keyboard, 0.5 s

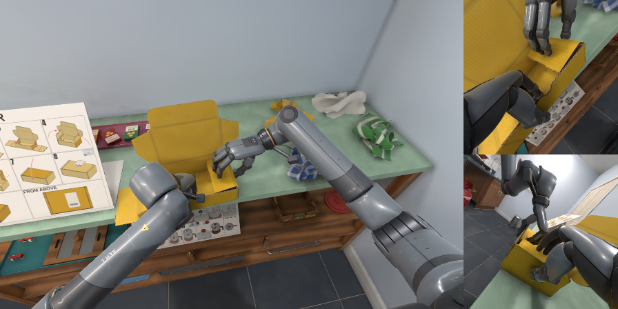R -12 515 405, -45 88 -13, -85 -47 -23, 42, tips 17 17 124, 26 74 124, 6 77 125, -15 71 121. L -120 557 328, 5 99 -12, -8 -12 -99, 16, tips 17 -23 123, 24 -52 124, 6 -58 123, -13 -51 121. Base. Camera 1395, 0 73 68, 100 0 0

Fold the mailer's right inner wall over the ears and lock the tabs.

R> d1 f20 w2 i5 l19 x14 thumb 0 7 -1 index 0 -7 0 middle 0 -5 0 ring 0 1 0
